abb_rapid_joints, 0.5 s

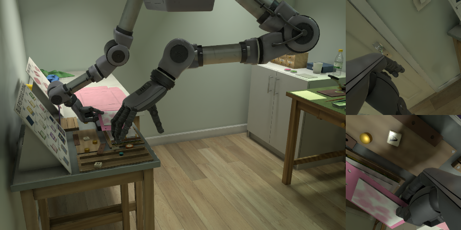R joints 13 10 47 2 -107 1, 217 -381 84, -99 5 -12, 11 -17 -98, 0, tips 15 40 124, 21 53 126, 5 53 125, -12 43 56, -28 40 51. L joints -55 25 143 -1 -51 26, 217 314 266, 0 0 -100, -100 0 0, 96, tips 15 12 123, 26 -105 124, 5 -106 125, -16 -106 122, -40 -102 103. Torso joints 784. Base. Camera 412 1089 595, -33 -88 -33, -94 35 0
T_ROB_R: MoveAbsJ [13.4,10.4,47.1,1.9,-107.0,1.1], vmax, fine, tool0;
T_ROB_R: g_MoveTo 0.0;
T_ROB_R: Set_thumb [14.7,39.7,123.8];
T_ROB_R: Set_index [21.0,53.4,125.8];
T_ROB_R: Set_middle [5.0,53.1,124.7];
T_ROB_R: Set_ring [-11.8,42.7,55.8];
T_ROB_R: Set_little [-27.7,40.1,50.5];
T_ROB_L: MoveAbsJ [-55.4,25.4,143.2,-1.5,-51.0,26.2], vmax, fine, tool0;
T_ROB_L: g_MoveTo 96.0;
T_ROB_L: Set_thumb [15.0,12.0,123.1];
T_ROB_L: Set_index [25.9,-105.4,124.4];
T_ROB_L: Set_middle [5.0,-106.2,125.3];
T_ROB_L: Set_ring [-16.1,-106.3,121.7];
T_ROB_L: Set_little [-39.7,-102.0,103.2];
Set_torso [784.1];
Set_base [0.0,0.0,0.0];

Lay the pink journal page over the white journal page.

T_ROB_R: MoveAbsJ [15.5,7.8,39.9,-0.1,-104.1,2.5], vmax, fine, tool0;
T_ROB_R: Set_thumb [18.7,62.7,113.8];
T_ROB_R: Set_index [20.0,38.5,119.6];
T_ROB_R: Set_middle [5.0,42.2,118.9];
T_ROB_R: Set_ring [-11.7,42.8,55.8];
T_ROB_R: Set_little [-27.3,39.4,51.1];
T_ROB_L: MoveAbsJ [-55.5,25.5,143.1,-1.4,-50.9,26.4], vmax, fine, tool0;
Set_base [0.0,-0.1,0.0];
